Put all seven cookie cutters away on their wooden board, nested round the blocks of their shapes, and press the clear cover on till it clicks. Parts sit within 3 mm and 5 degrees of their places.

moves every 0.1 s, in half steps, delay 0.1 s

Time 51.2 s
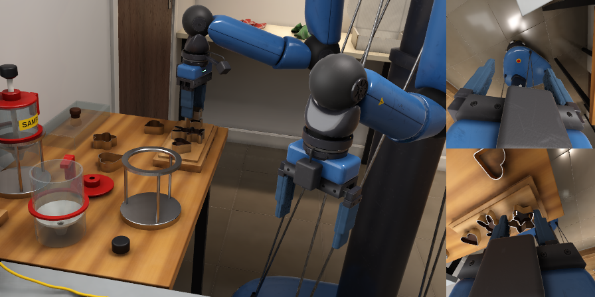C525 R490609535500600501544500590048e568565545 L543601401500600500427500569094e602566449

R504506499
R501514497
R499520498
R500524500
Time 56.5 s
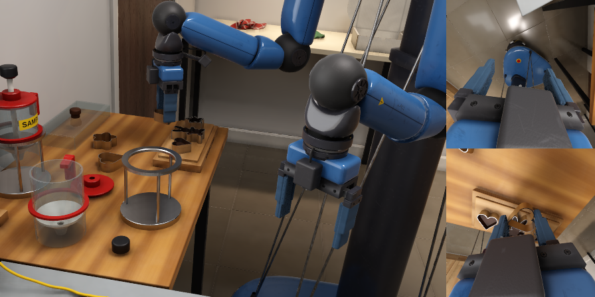C525 R476606515500600501455499589049e548566541 L543601401500600500427500569094e602566449

R532500435499418498500
R531502438498420501500
R529506440498426501500
R526508448499432498500
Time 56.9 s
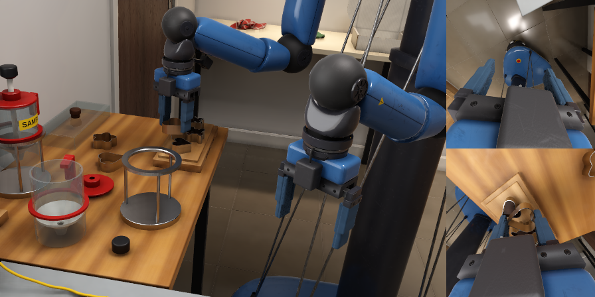C525 R482606500499600500412499547049e549566540 L543601401500600500427500569094e602566449

R516510465499450498500
R509512482500470500500
R504508492500486500500
hold
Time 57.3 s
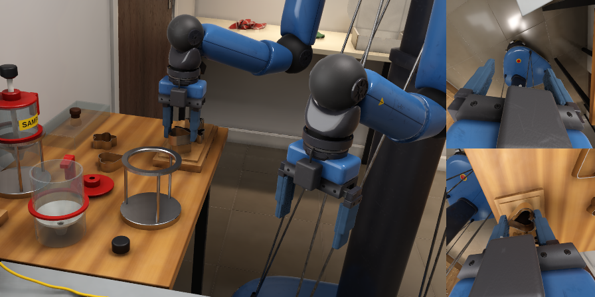C525 R486609494500600501401500515049e549566539 L543601401500600500427500569094e602566449

R500500500498500501500
hold
hold
R502500512
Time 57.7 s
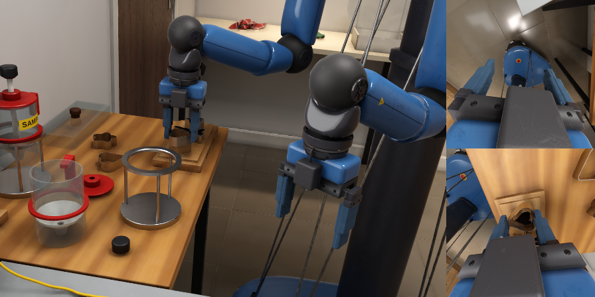C525 R486609494500600500401500515049e550566539 L543601401500600500427500569094e602566449

R503502524
R503502524
R503504516
R500504508
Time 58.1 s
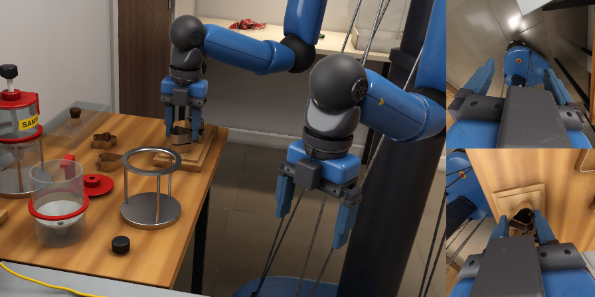C525 R486609498500600500401500515049e552566541 L543601401500600500427500569094e602566449

R501506504
R501510502
R501514502
hold
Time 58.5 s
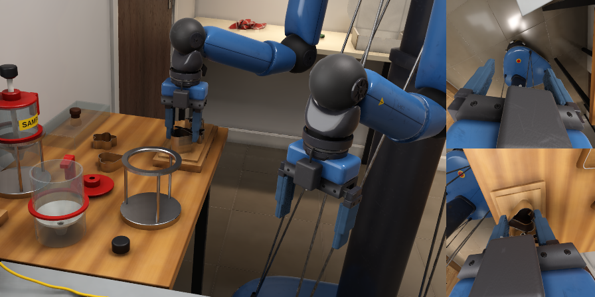C525 R486611498500600500401500515049e552566542 L543601401500600500427500569094e602566449

R500502500
hold
hold
R500512500
R500522500
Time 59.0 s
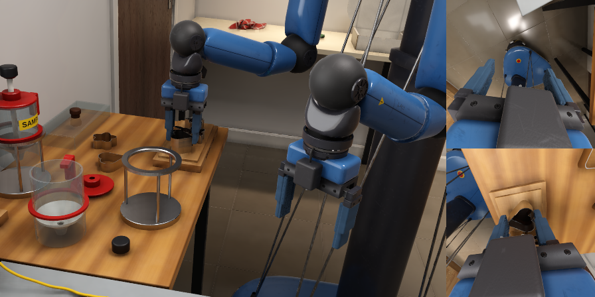C525 R486612499500600500401500515049e553566542 L543601401500600500427500569094e602566449

R502520499
R500510500500500500510
R500506500500500500508
hold
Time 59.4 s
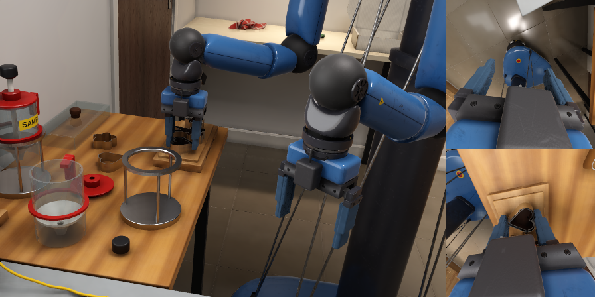C525 R486616498500600500401500515049e553566542 L543601401500600500427500569094e602566449

hold
hold
hold
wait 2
R500478500
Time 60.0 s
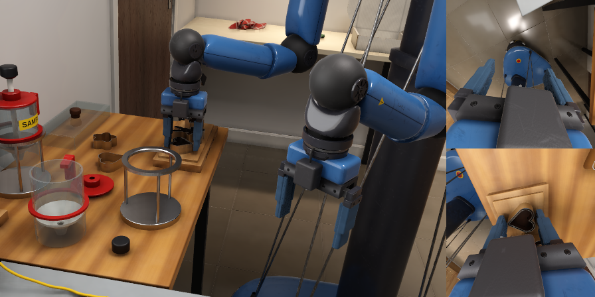C525 R486616498500600500401500515057e553566542 L543601401500600500427500569094e602566449

R494460500500498500515
R465468488500486500500
R434486477502472499500
R415494470502466499500
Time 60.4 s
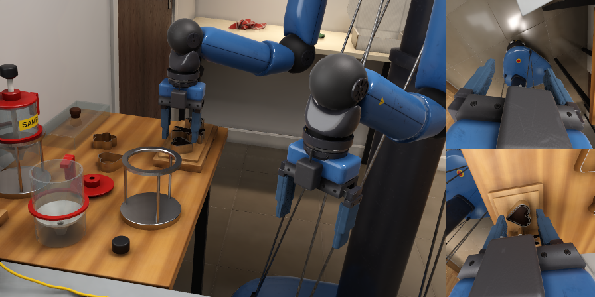C525 R483611498500600500401500510060e550566540 L543601401500600500427500569094e602566449

R408498468500464500500
R408500468500464500500
R413500469500464500500
R420506473498466501500
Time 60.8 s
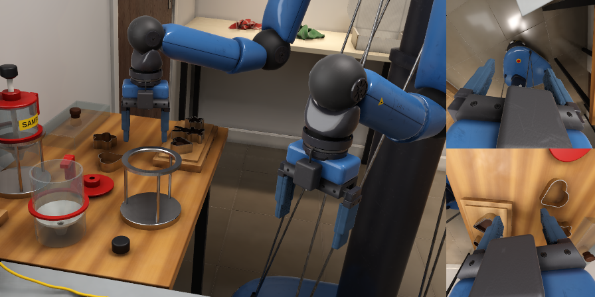C525 R464610491501600501401501483072e532562530 L543601401500600500427500569094e602566449

R430512476499470503500
R455520485501478502500
R483524493501486502500
R497516499
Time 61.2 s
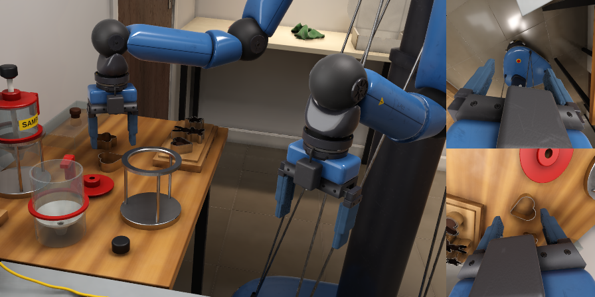C525 R449613486501600500408501461072e519556524 L543601401500600500427500569094e602566449

hold
hold
hold
R500520500
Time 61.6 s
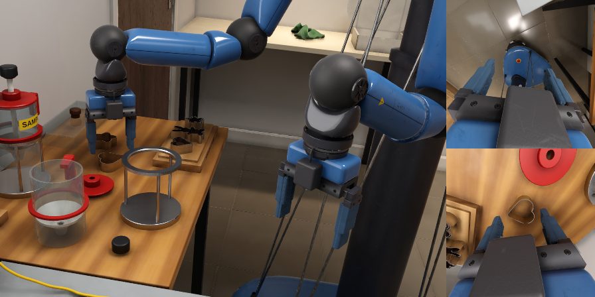C525 R448615486500600500409500459072e519556524 L543601401500600500427500569094e602566449

R500540500
R500536500
R500522500500500500479
R500512500
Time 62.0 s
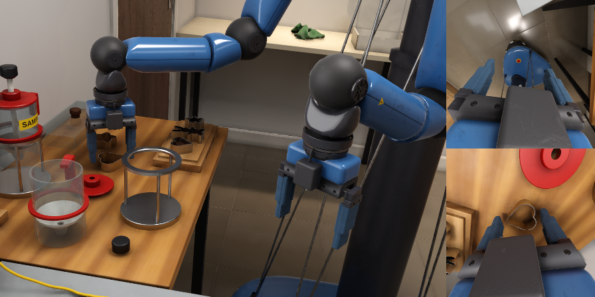C525 R448621486500600501409500459072e519556523 L543601401500600500427500569094e602566449

hold
R500500500
hold
hold
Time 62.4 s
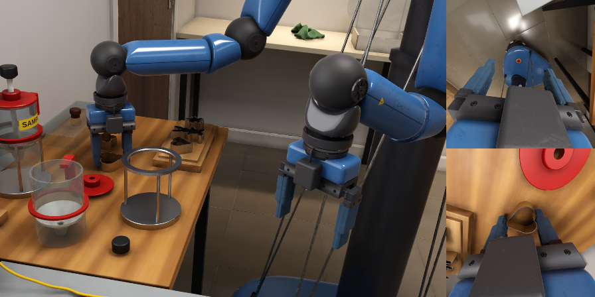C525 R448623486500600501409500459055e518556523 L543601401500600500427500569094e602566449

R500500500500500500494
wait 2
R502478499498504501500
R506456500498512501500
R525442507500522500500
R547438510502528499500
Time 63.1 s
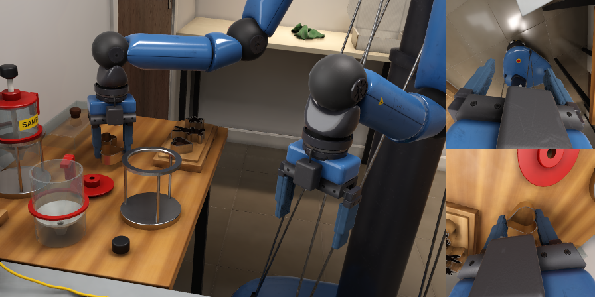C525 R449617486499600500406499465055e519557524 L543601401500600500427500569094e602566449

R570456516499532498500
R586480519499534498500
R592494519502534499500
R590498520502534499500
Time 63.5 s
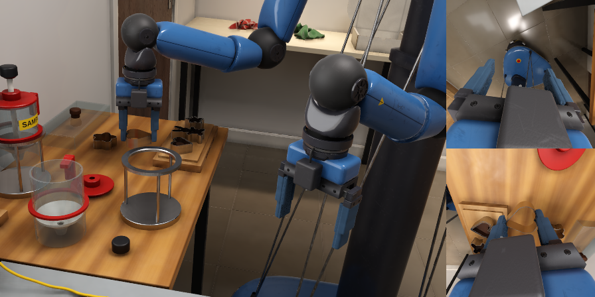C525 R465609489499600500401499489055e531562529 L543601401500600500427500569094e602566449

R584502520499532498500
R572502517499526498500
R554500510499520498500
R533500506500512500500
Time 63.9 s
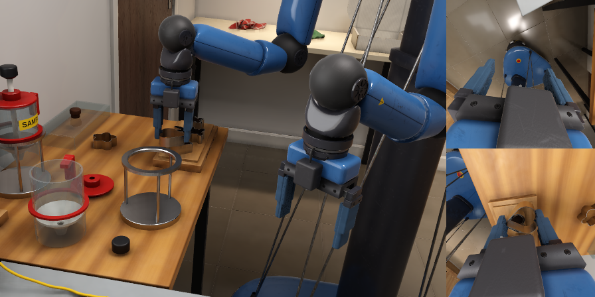C525 R483609493500600500401500511055e546566537 L543601401500600500427500569094e602566449

R514500504500506500500
hold
R500500500
hold
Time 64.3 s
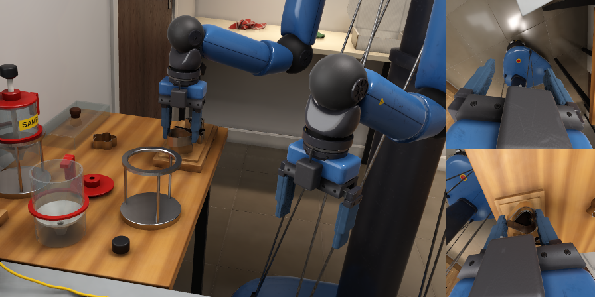C525 R486609493500600500401500515055e549566539 L543601401500600500427500569094e602566449

R501500502
R502500512
R503502522
R503504522
R503504516
